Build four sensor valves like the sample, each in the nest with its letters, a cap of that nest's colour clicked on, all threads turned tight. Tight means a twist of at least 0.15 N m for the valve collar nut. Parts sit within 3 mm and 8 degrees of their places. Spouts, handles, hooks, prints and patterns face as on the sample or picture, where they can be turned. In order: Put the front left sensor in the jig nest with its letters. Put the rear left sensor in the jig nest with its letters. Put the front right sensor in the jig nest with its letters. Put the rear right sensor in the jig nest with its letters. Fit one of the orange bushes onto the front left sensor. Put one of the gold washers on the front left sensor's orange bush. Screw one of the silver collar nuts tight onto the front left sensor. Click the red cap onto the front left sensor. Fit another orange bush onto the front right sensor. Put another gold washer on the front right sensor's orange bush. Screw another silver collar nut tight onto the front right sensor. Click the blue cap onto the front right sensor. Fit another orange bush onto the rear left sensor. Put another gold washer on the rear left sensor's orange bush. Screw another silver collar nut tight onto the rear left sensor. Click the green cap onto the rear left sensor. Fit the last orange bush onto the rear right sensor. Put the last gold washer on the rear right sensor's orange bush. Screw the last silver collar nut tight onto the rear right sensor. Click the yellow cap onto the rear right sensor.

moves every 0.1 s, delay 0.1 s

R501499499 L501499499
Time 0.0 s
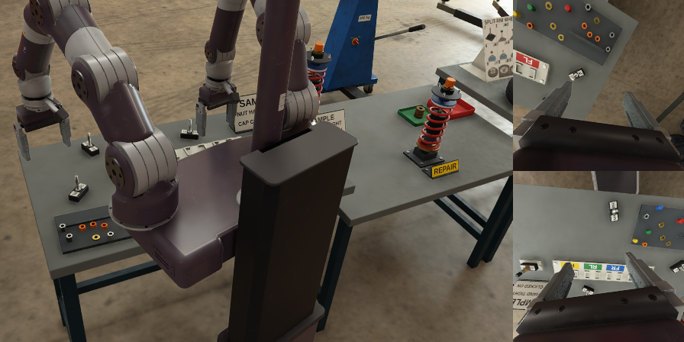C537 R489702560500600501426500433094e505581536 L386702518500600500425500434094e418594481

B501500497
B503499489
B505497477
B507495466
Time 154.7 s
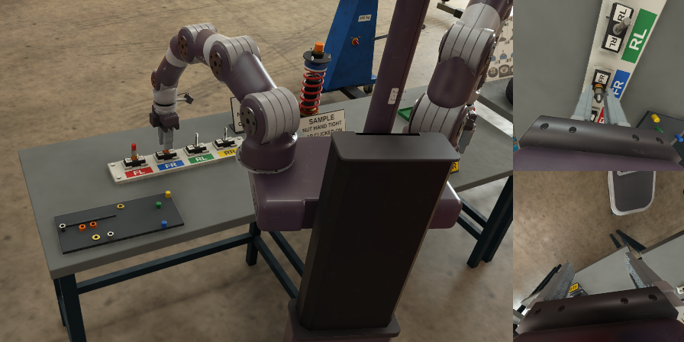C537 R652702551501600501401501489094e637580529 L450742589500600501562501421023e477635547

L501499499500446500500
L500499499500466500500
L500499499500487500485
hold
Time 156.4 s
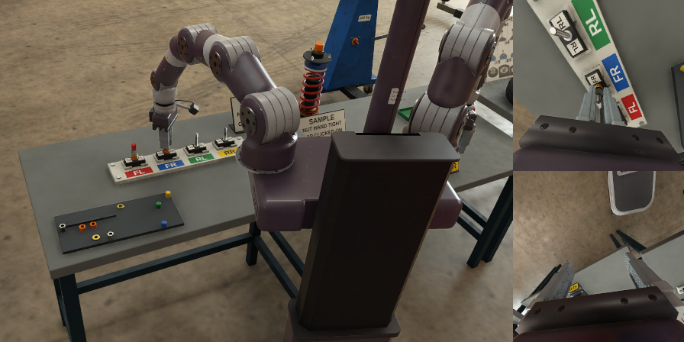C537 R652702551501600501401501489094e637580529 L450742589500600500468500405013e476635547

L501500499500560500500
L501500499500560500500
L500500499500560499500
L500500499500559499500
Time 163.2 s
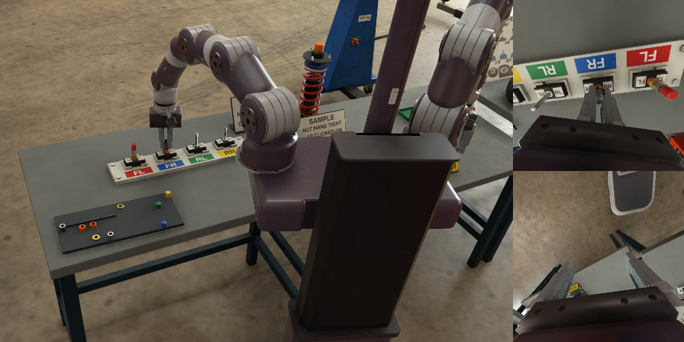C537 R652702551501600501401501489094e637580529 L450742589500600500400500497013e477636547

L500500499500558500500
L500500499500558500500
L500500499500559500500
L500500499501559500500
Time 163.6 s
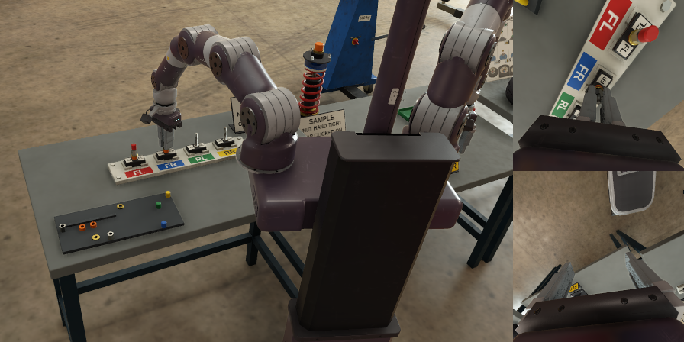C537 R652702551501600501401501489094e637580529 L450742589500600499433501574013e477636547

L500500499501558500500
L500500499500558500500
L500500499500559500500
L500500499500559500500
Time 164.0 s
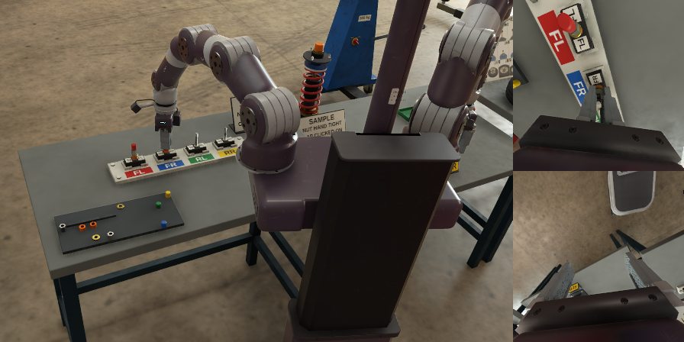C537 R652702551501600501401501489094e637580529 L450742589500600500514500599013e477636547

L500500499500545500500
L500500499500522500500
hold
hold
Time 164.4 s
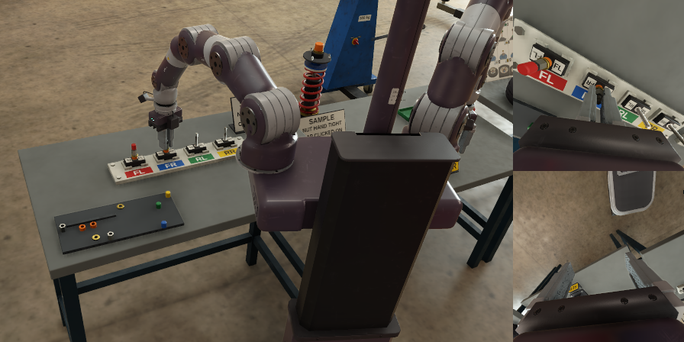C537 R652702551501600501401501489094e637580529 L450742589500600500569500572013e477636547

L500500499500500500510
hold
hold
hold
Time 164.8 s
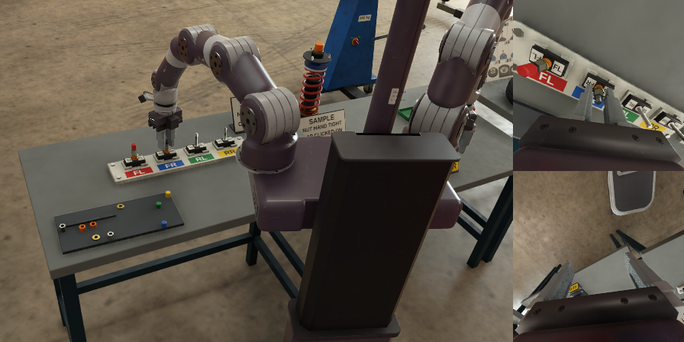C537 R652702551501600501401501489094e637580529 L450743589500600500570500571023e477636547

L501499499500496500500
L501499499501476500500
L500499499501454500500
L500499499500443500500
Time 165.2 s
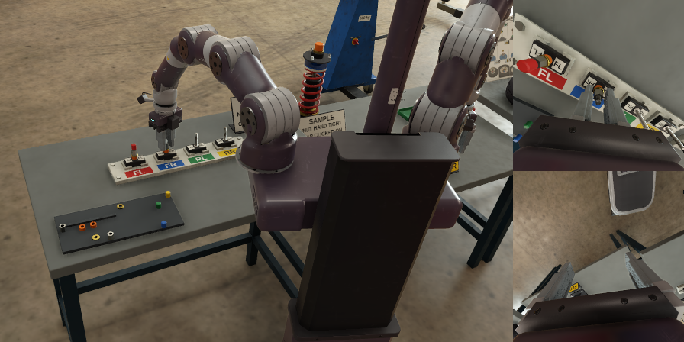C537 R652702551501600501401501489094e637580529 L450743589500600500559500581023e477636547

L500499499500442500500
L500499500500442500500
L500499499500442500500
L501499499500441500500
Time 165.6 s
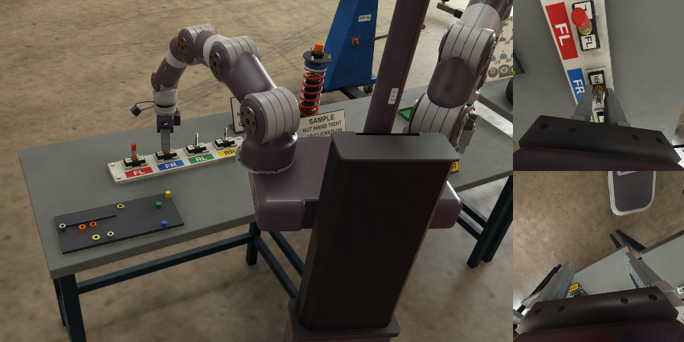C537 R652702551501600501401501489094e637580529 L450743589500600501489499599023e476636547

L501499499500441500500
L500498499500442500500
L500499499500442500500
L500499499500441500500
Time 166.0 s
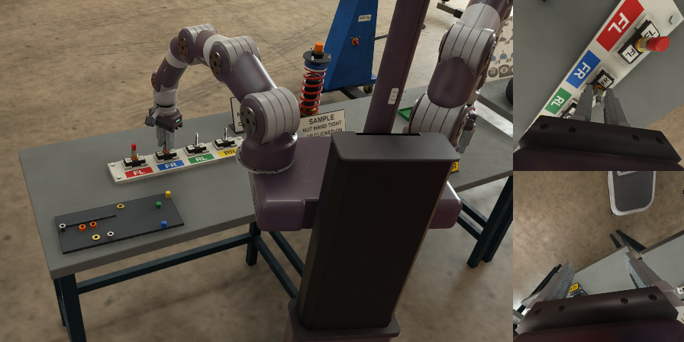C537 R652702551501600501401501489094e637580529 L450743589500600501411499546023e477635547

L501499499500441500500
L501499499500442499500
L500499499500442499500
L500499499500442500500
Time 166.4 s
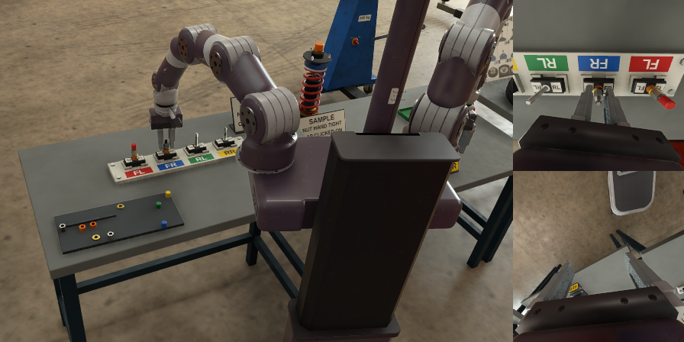C537 R652702551501600501401501489094e637580529 L450743589500600500408500461023e477636547

L500499499500442500500
L501499499500442500500
L501499499500441500500
L501499499500441500500
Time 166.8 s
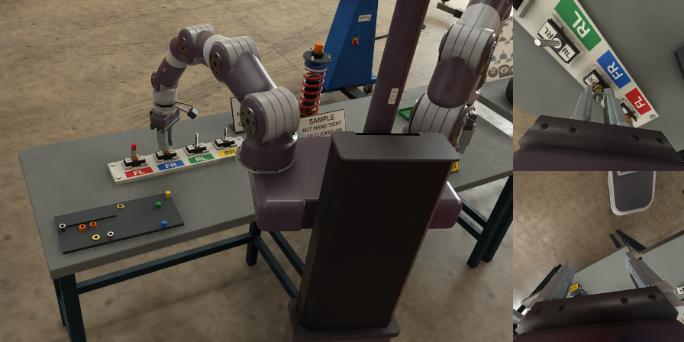C537 R652702551501600501401501489094e637580529 L450743589500600500470500404023e477636547

L500499499500442500500
L500499499500442500500
L500499499500442500500
L500499499500441500500
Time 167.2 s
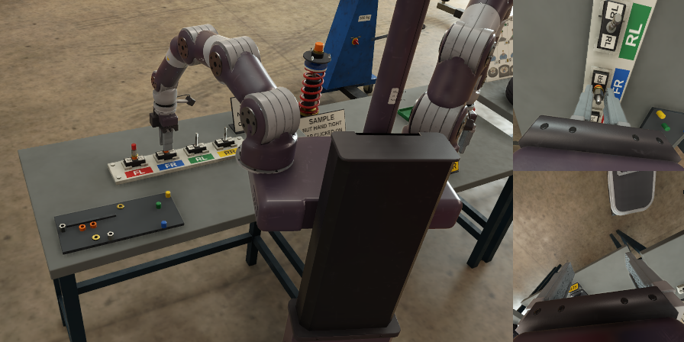C537 R652702551501600501401501489094e637580529 L450743589500600500554500416023e477636547

L500499499500445500500
L501499499500466501500
L501499499500488501485
hold
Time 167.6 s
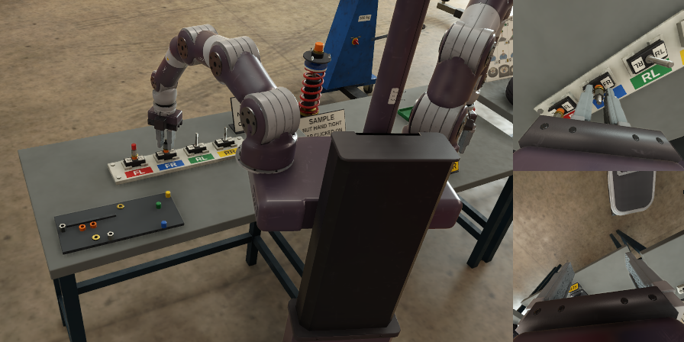C537 R652702551501600501401501489094e637580529 L450743589500600500596500473023e477636547

hold
hold
L500499500501504500500
L500499500501524500500
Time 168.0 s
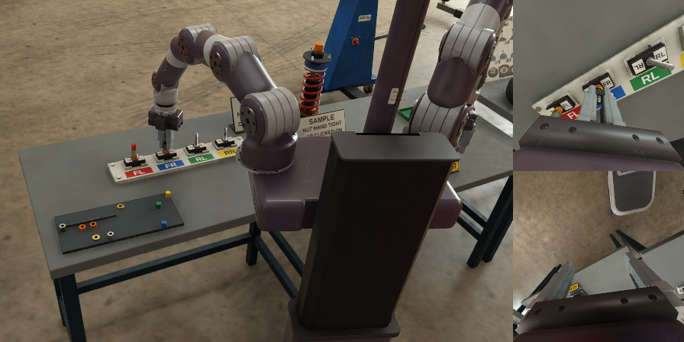C537 R652702551501600501401501489094e637580529 L450743589500600500597500475013e477636547

L500499499500546500500
L500499499500556500500
L500499499500558499500
L500499499500558499500
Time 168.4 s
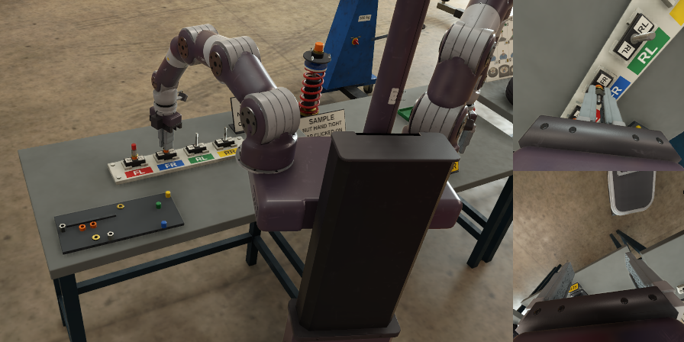C537 R652702551501600501401501489094e637580529 L450743589500600500568501427013e477636547

L501500499501558500500
L501500499501559500500
L501500499500559500500
L500500499500558500500
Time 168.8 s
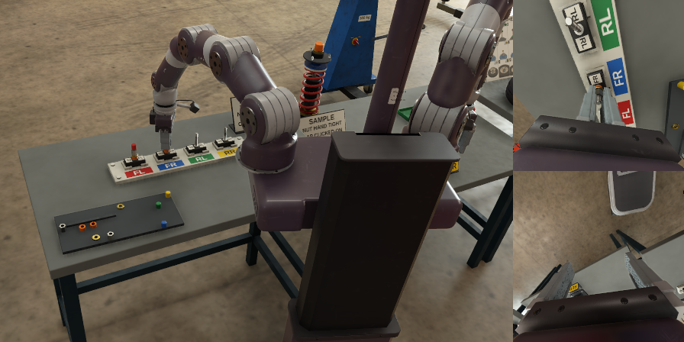C537 R652702551501600501401501489094e637580529 L450743589500600501487501401013e477636547

L500500499500558500500
L500500499500558499500
L500500499500558500500
L500500499500559500500
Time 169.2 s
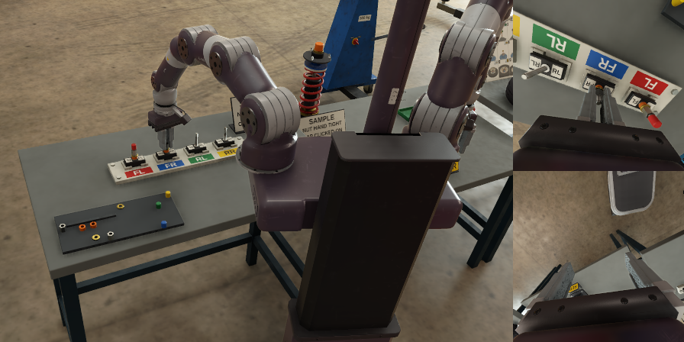C537 R652702551501600501401501489094e637580529 L450743589501600500416501446013e476636547

L500500499500559500500
L500500499500558500500
L500500499500558500500
L500500499500558500500
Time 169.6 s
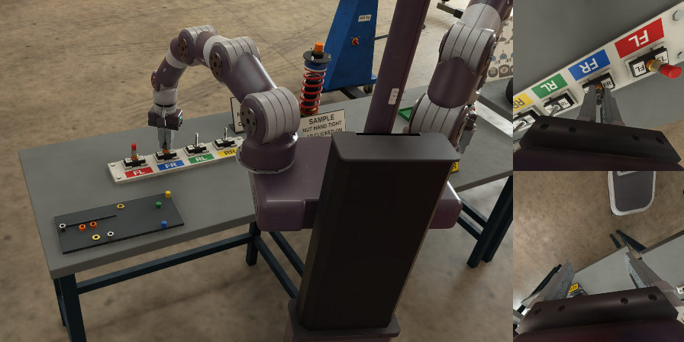C537 R652702551501600501401501489094e637580529 L450743589500600500404500529013e477636547

L500500499500559500500
L500500499500560500500
L500501499500560500500
L500501499501560500500
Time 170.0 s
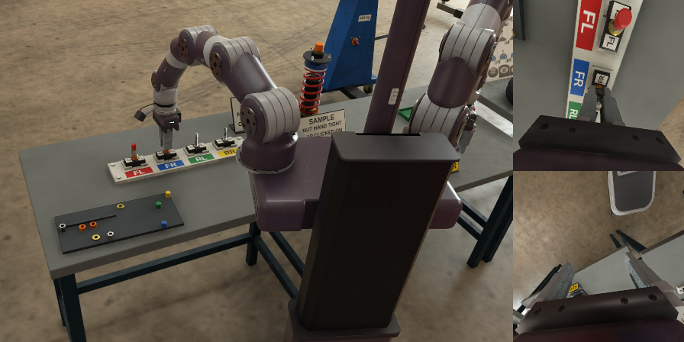C537 R652702551501600501401501489094e637580529 L450743589500600499460501592014e477636547

L500501499501560500500
L500501499500561500504
L500501500500557500500
L500501500500536500490
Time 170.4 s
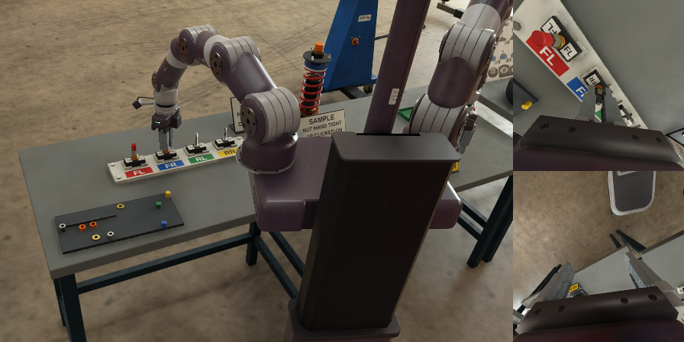C537 R652702551501600501401501489094e637580529 L450743589500600500533500594016e477636547

L500500500501514500492
hold
L500500499
hold
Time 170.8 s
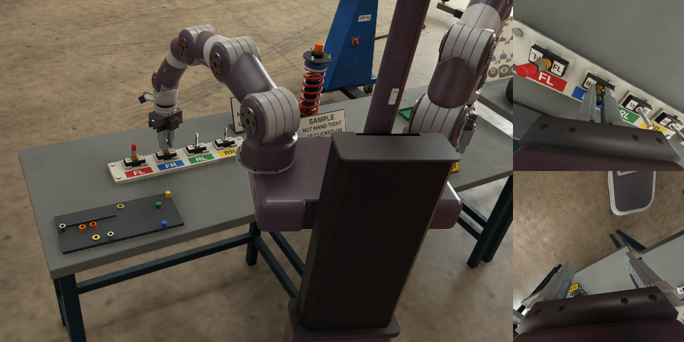C537 R652702551501600501401501489094e637580529 L450743589499600500570500571015e477636547

hold
L500500499500500500513
hold
hold
hold
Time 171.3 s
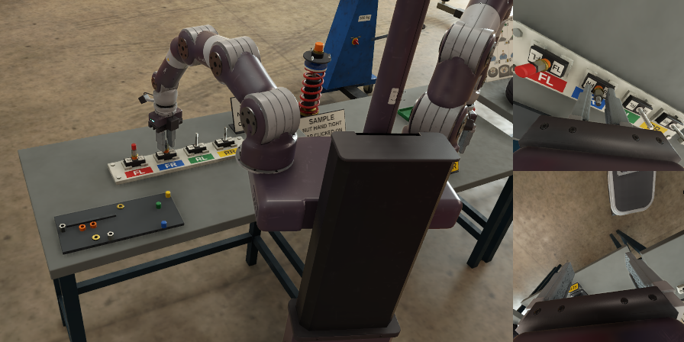C537 R652702551501600500401501489094e637580529 L450743589499600500571500571028e477636547

L501495499
L501487499
L501478496500499500500
L501470489
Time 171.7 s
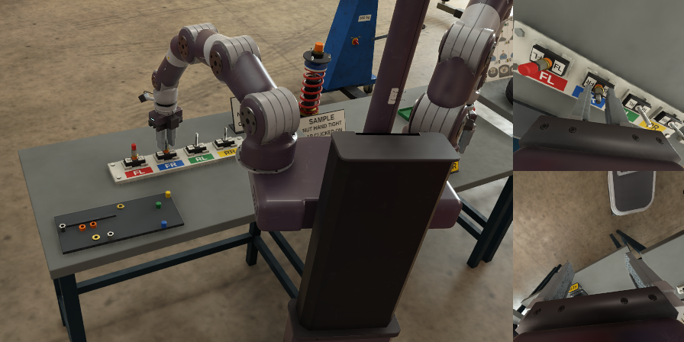C537 R652702551501600501401501489094e637580529 L450741589499600500570500571028e477634547

L503474476500495500500
L506488462500489500500
L507502452499483499500
L507509447499478499500
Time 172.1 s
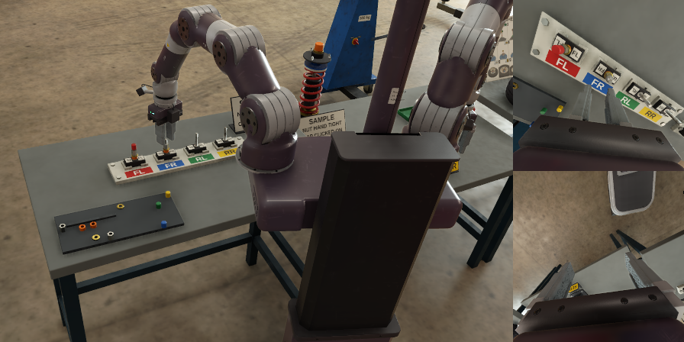C537 R652702551501600500401501489094e637580529 L451732579499600501564500577028e477621542

L507511446500475500500
L508511446500474500500
L508511447499474500500
L508511447499474500500
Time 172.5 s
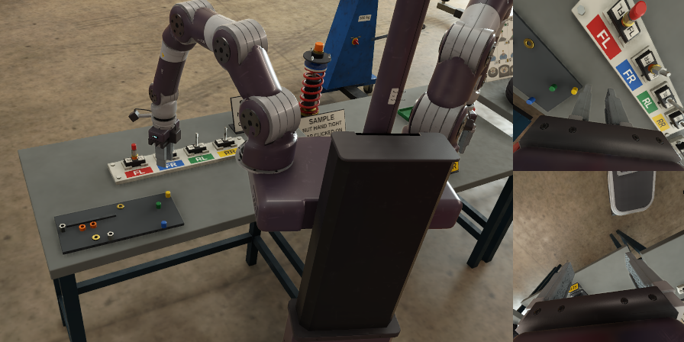C537 R652702551501600500401501489094e637580529 L453736557500600501533499594028e473616533

L508512447500474500500
L508512446500474500500
L508511447499475500500
Re500500499 L507511448499477500500e479506475
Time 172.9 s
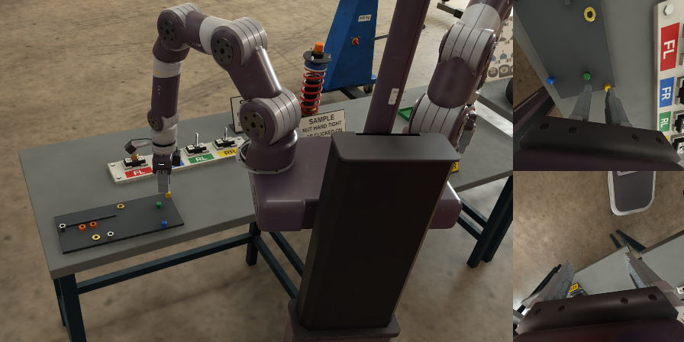C537 R652702551501600500401501489094e637580529 L456742534499600501495499600028e468616523

L507511453500480500500e478507474
L505509462500486500500e484508475
L504507474499492500500e491507482
L502507486e495507491
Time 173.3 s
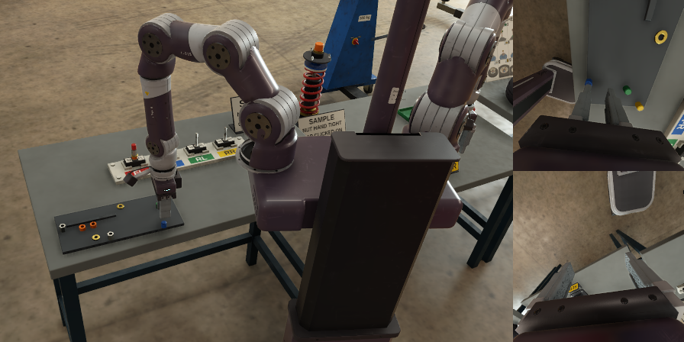C537 R652702551501600501401501489094e637580530 L458746516500600501468499595028e460619512

L501505495e497506497
L501502499500500500500e499503501
Le500500501
hold
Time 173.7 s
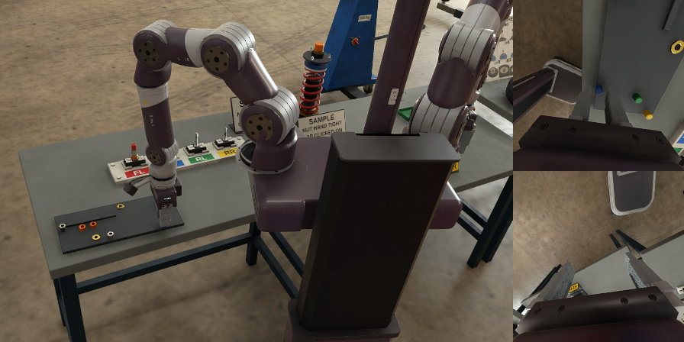C537 R652702551501600501401501489094e637580529 L458748510500600500463500593028e458621510

hold
hold
L500500500500498500500
L500501500500495500500
L500502500500494500500
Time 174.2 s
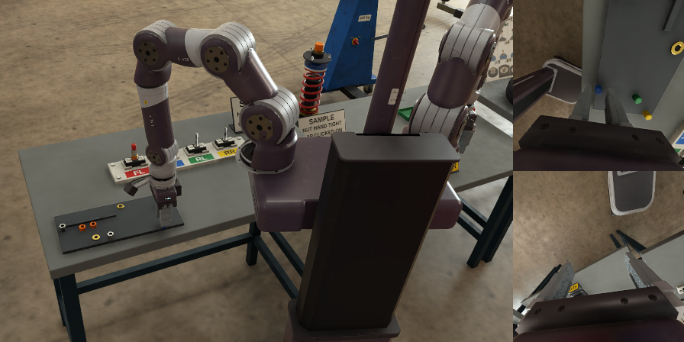C537 R652702551501600501401501489094e637580529 L458749511500600500461500592028e458621510

L500504499500495500500
L500506499500497500500
L501508499
L501507500
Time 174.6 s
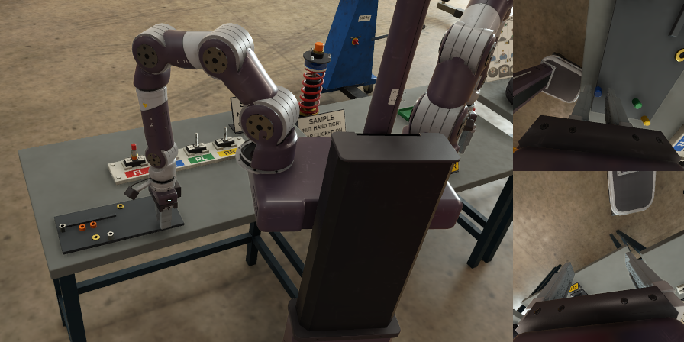C537 R652702551501600501401501489094e637580529 L458750510500600500456500590028e457623510

L500505500
hold
L500500499500500500472
hold
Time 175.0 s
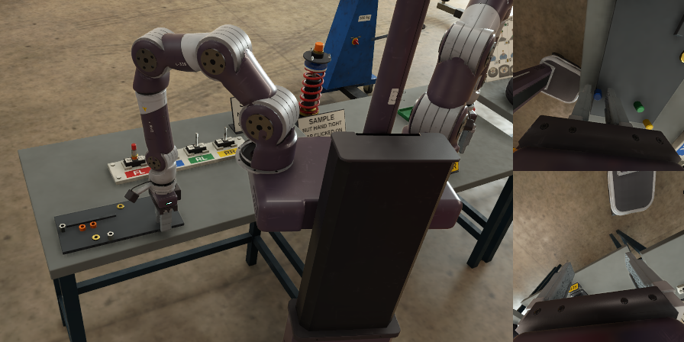C537 R652702551501600501401501489094e637580529 L458753511500600500455500590028e457626511

hold
hold
L501498500
L500493503
L499487510500499501500
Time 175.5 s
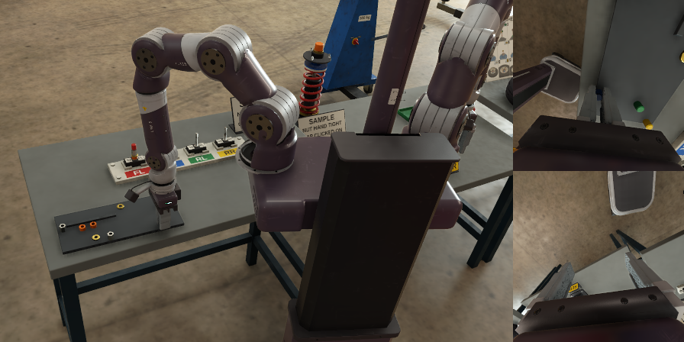C537 R652702551501600501401501489094e637580529 L458753511500600500455500590013e457626511

L497485525500495500500
Re500500499 L495486540500490500500e511487530
L494486550500483500500
Re500500501 L493486554500478499500e518491530
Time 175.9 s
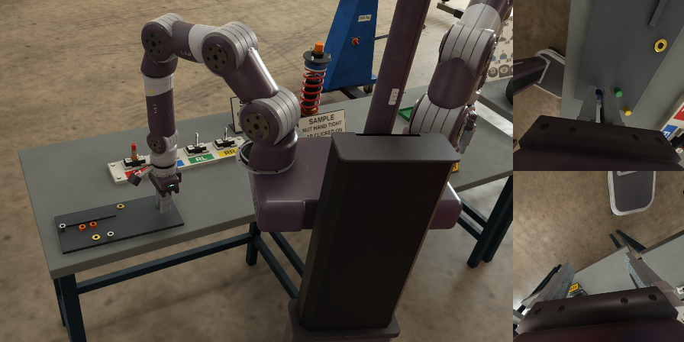C537 R652702551501600501401501489094e637580529 L457747524499600500446500584013e461620518

L491485555500475499500e520493524
L490484554500474501500
L493485553501474500500
L493485554501474500500
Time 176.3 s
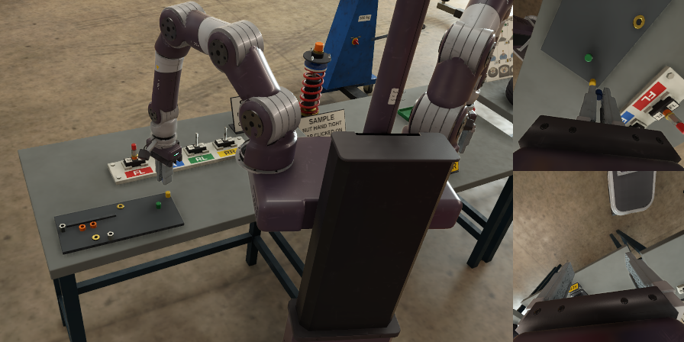C537 R652702551501600501401501489094e637580529 L454741547499600499419500559013e469617530

L493485554501474500500
L492485554501475500500
L492486553501477500500
L493487550501480500500
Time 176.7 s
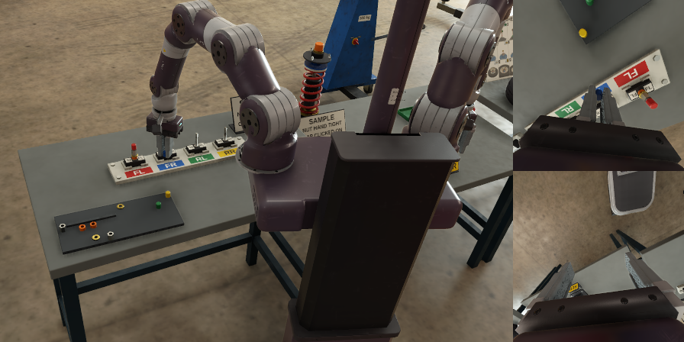C537 R652702551501600501401501489094e637580529 L452734571500600500403500524013e474618539

L495490541501486500500
L496494531501492500500
L497501518501496500500
L499505507
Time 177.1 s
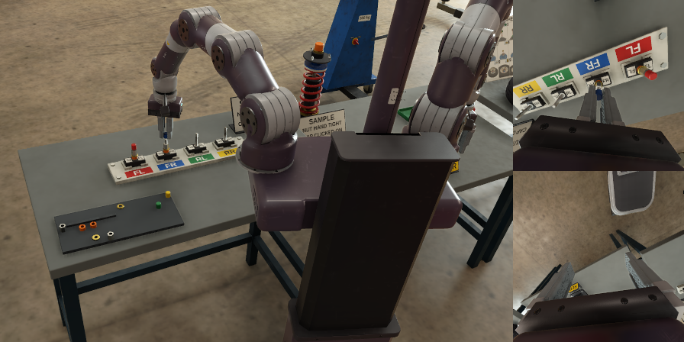C537 R652702551501600501401501489094e637580529 L450731588500600500400500506013e477624546

L500504500
hold
hold
hold
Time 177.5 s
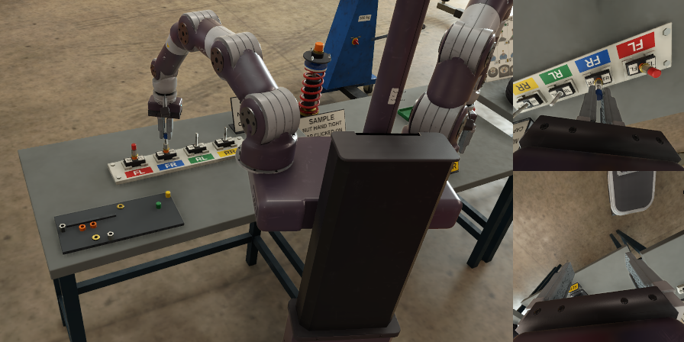C537 R652702551501600501401501489094e637580529 L450733589500600501400500505013e477626546

hold
L500500499
L500501499499500500500
L500502499
L500502499
L500504499
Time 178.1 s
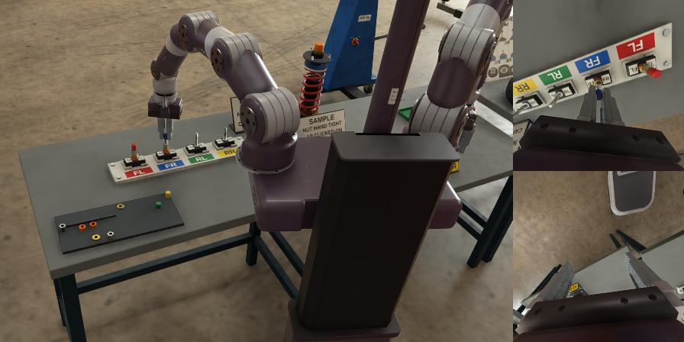C537 R652702551501600501401501489094e637580529 L450734589500600500400500506013e477628547

L501505498
L501504498
hold
hold
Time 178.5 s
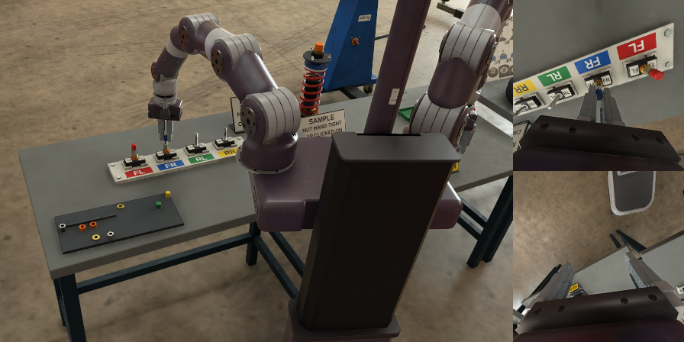C537 R652702551501600501401501489094e637580529 L450735588500600500400500506013e477629547

hold
hold
hold
hold
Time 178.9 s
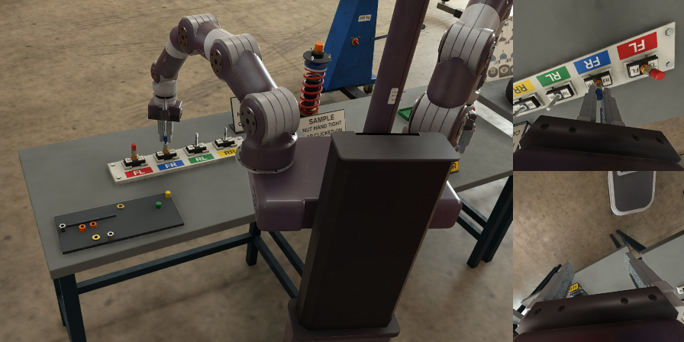C537 R652702551501600500401501489094e637580529 L450736589500600500400500506013e477629547

L501499499
hold
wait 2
L500502499
L500505499
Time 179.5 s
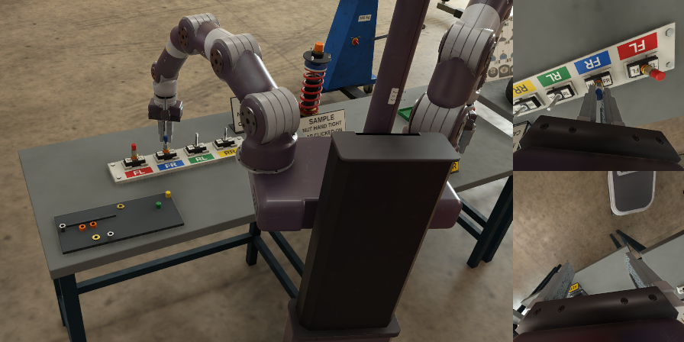C537 R652702551501600501401501489094e637580529 L450736589500600500400500506013e477629547

L500508499
L500509499
L501513499
L501516499
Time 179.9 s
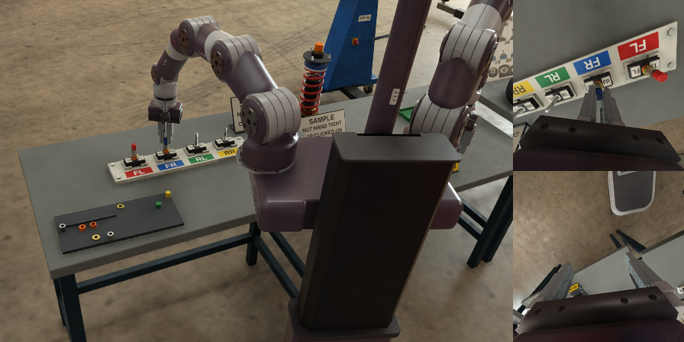C537 R652702551500600501401501489094e637580529 L450737588500600500400500506013e476631547

L501517499
L500518499
hold
hold
L501513499
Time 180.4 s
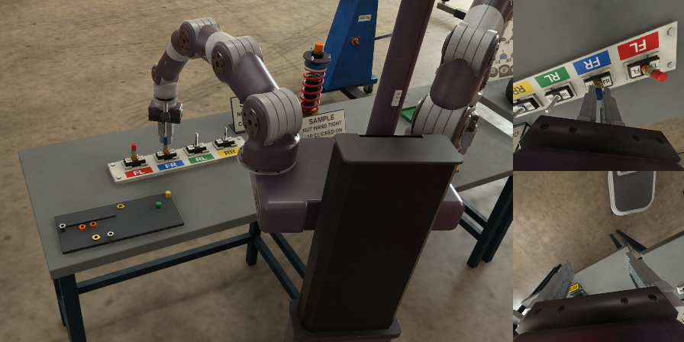C537 R653702550500600501401500489094e637580529 L450737588499600500400499506013e476632547

L501509499
L501504499
L501500499
L501498499
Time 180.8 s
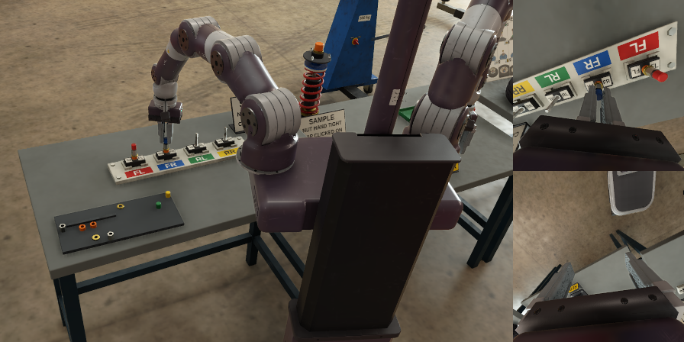C537 R652702551500600501401501489094e637580529 L450737589500600500400500506013e477630547

L501497499
hold
hold
L500498499
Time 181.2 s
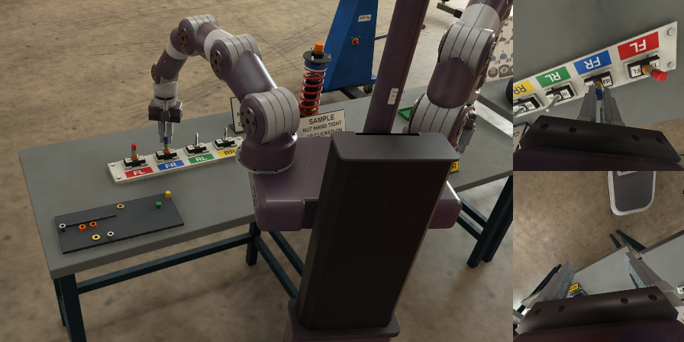C537 R652702551501600500401501489094e637580529 L450737589500600500400500506013e477630547

hold
hold
hold
L501500499
L501501498
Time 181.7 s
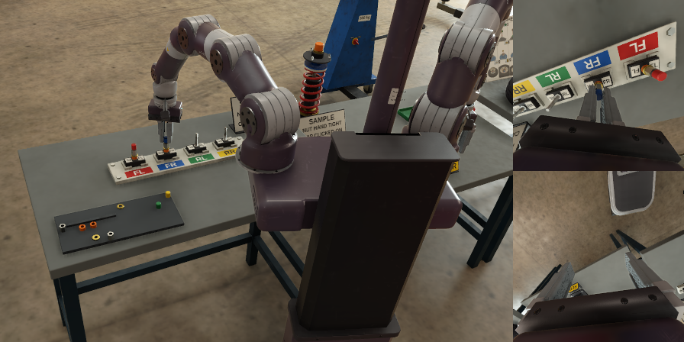C537 R652702551501600500401501489094e637580529 L450736589500600500400500506013e477630547

hold
L500500499500500500514
L500499499
hold
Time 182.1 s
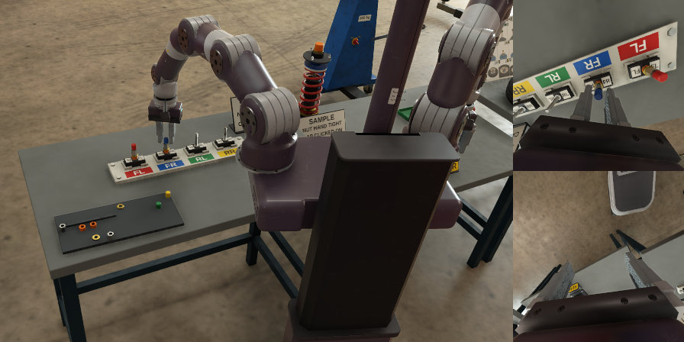C537 R652702551501600501401501489094e637580529 L450737588500600500400500506027e477630547

hold
L500498499
L500491498
L498485494500500500496
L493484483
